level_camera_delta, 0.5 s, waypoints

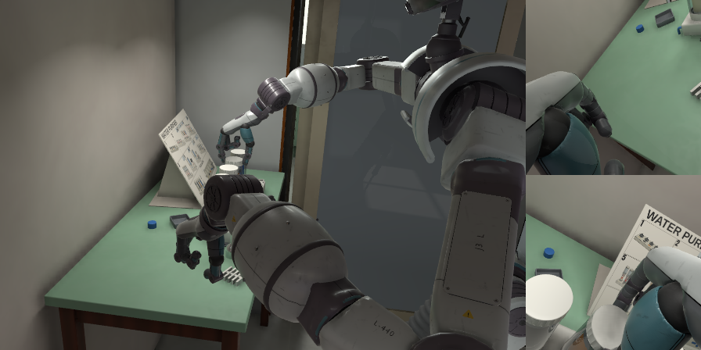R -68 463 1405, 0 100 -3, -98 1 20, 33, tips 21 22 153, 22 94 154, 9 56 79. L -105 529 809, 0 100 0, 74 0 -67, 18, tips 24 -31 133, 25 -86 136, 9 -54 93. Base. Camera 663, 2 34 94, 100 -6 0

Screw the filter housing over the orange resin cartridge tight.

R499499499501616500483t506530493i504470493m500500500 L500500500500500500501t500500500i500501499m500500500 B500500500
